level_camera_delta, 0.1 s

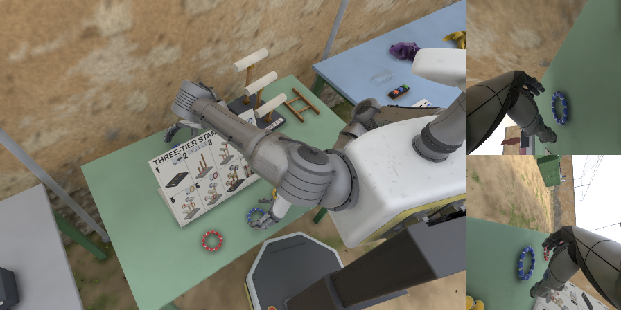R 136 996 409, -69 71 16, -31 -9 -95, 91, tips 10 -2 134, 25 104 135, 7 105 135, -11 106 131. L -188 995 714, -39 71 -58, 88 9 -47, 91, tips 10 2 134, 25 -104 135, 6 -105 135, -11 -106 131. Base. Camera 1038, 3 83 56, 100 -4 0

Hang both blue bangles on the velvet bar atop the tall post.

R500503500500500500499t499500500m500500500 L499502499500500500501t500500500i500500500m500500500r500500500 B500500500
